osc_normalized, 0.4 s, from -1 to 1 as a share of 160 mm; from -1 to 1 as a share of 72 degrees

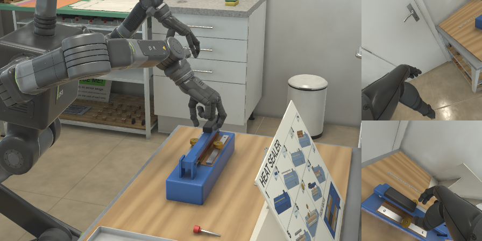R 554 -109 154, 0 0 -100, 99 -15 0, 39, tips 15 20 124, 23 74 126, 7 74 125, -10 40 66, -21 39 60. L 386 427 195, 0 0 -100, -100 0 0, 96, tips 15 12 123, 21 -106 124, 4 -106 125, -13 -107 122, -28 -104 102. Base. Camera 736 -1506 753, -16 91 -39, 98 17 -1

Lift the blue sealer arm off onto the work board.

[0.002, 0.003, -0.087, -0.001, 0.000, -0.006, 0.17, 0.000, 0.000, 0.000, 0.000, 0.000, 0.000, 0.000, 0.000, 0.000, 0.000, 0.000, 0.000, 0.000, 0.000, 0.000, 0.000, 0.000, 0.000, 0.000, 0.000, 0.000, -1.00, 0.000, 0.000, 0.000, 0.000, 0.000, 0.000, 0.000, 0.000, 0.000, 0.000, 0.000, 0.000, 0.000, 0.000, 0.000, 0.000, 0.000, 0.000]
